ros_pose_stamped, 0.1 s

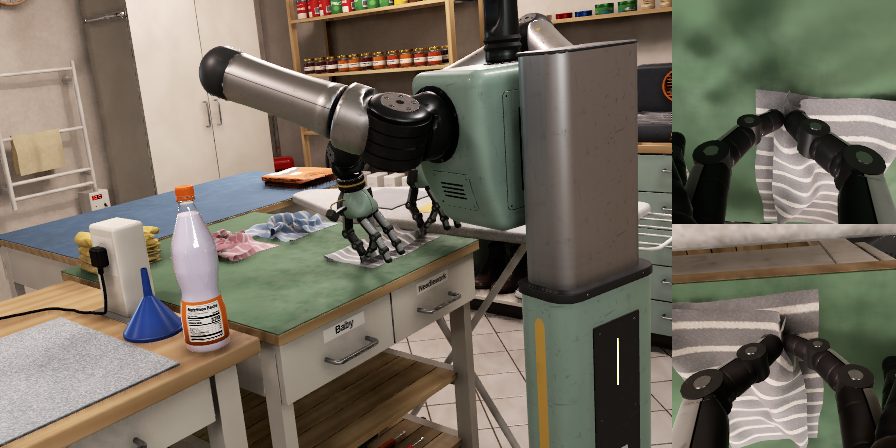R 492 -137 903, -3 13 -99, -96 -26 -1, 0, tips 0 -10 145, 23 84 142, 0 7 148, -23 84 142. L 414 97 900, 3 -13 -99, 96 26 0, 0, tips 0 9 146, 23 -84 141, 0 -8 148, -23 -84 142. Base. Camera -897 942 1347, 84 -50 -24, -53 -84 -10
right_pose: {position: {x: 0.4920, y: -0.1373, z: 0.9025}, orientation: {x: -0.793, y: 0.606, z: 0.052, w: 0.044}}
right_gripper: {position: 0.0000}
right_thumb: {thumb_x: 0.0000, thumb_y: -0.0101, thumb_z: 0.1453}
right_index: {index_x: 0.0230, index_y: 0.0839, index_z: 0.1418}
right_middle: {middle_x: 0.0000, middle_y: 0.0068, middle_z: 0.1476}
right_ring: {ring_x: -0.0230, ring_y: 0.0841, ring_z: 0.1423}
left_pose: {position: {x: 0.4135, y: 0.0968, z: 0.8995}, orientation: {x: 0.606, y: 0.793, z: -0.041, w: 0.053}}
left_gripper: {position: 0.0000}
left_thumb: {thumb_x: 0.0000, thumb_y: 0.0094, thumb_z: 0.1455}
left_index: {index_x: 0.0230, index_y: -0.0843, index_z: 0.1414}
left_middle: {middle_x: 0.0000, middle_y: -0.0075, middle_z: 0.1476}
left_ring: {ring_x: -0.0230, ring_y: -0.0845, ring_z: 0.1422}
base: {forward: 0.0000, left: 0.0000, turn_left: 0.000}

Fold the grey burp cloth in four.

right_pose: {position: {x: 0.4910, y: -0.1376, z: 0.9018}, orientation: {x: -0.793, y: 0.606, z: 0.052, w: 0.044}}
right_thumb: {thumb_x: 0.0000, thumb_y: -0.0044, thumb_z: 0.1433}
right_middle: {middle_x: 0.0000, middle_y: -0.0035, middle_z: 0.1425}
right_ring: {ring_x: -0.0230, ring_y: 0.0840, ring_z: 0.1423}
left_pose: {position: {x: 0.4125, y: 0.0966, z: 0.8989}, orientation: {x: 0.606, y: 0.793, z: -0.041, w: 0.053}}
left_thumb: {thumb_x: 0.0000, thumb_y: 0.0024, thumb_z: 0.1426}
left_index: {index_x: 0.0230, index_y: -0.0844, index_z: 0.1413}
left_middle: {middle_x: 0.0000, middle_y: 0.0036, middle_z: 0.1426}
left_ring: {ring_x: -0.0230, ring_y: -0.0844, ring_z: 0.1423}
base: {forward: 0.0000, left: -0.0001, turn_left: 0.000}
